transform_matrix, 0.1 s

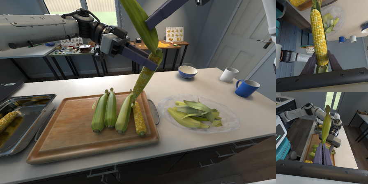R 456 -117 424, 5 82 -57, 100 -6 0, 2. L 453 -137 306, -39 -82 -41, 92 -38 -11, 43. Base. Head -12 41. Camera 153 -17 452, 74 -16 -66, -21 -98 0
right matrix: 0.031 0.998 0.051 0.456 0.569 -0.060 0.820 -0.117 0.822 0.003 -0.569 0.424; gripper: 0.002
left matrix: 0.061 0.920 -0.388 0.453 0.422 -0.376 -0.825 -0.137 -0.904 -0.113 -0.411 0.306; gripper: 0.043
base: 0.000 0.000 0.000
head: -0.208 0.716

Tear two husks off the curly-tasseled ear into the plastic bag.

right matrix: 0.036 0.998 0.058 0.454 0.568 -0.069 0.820 -0.117 0.822 0.003 -0.569 0.422; gripper: 0.000
left matrix: 0.081 0.926 -0.370 0.453 0.458 -0.364 -0.811 -0.131 -0.885 -0.104 -0.453 0.302; gripper: 0.004
head: -0.210 0.716
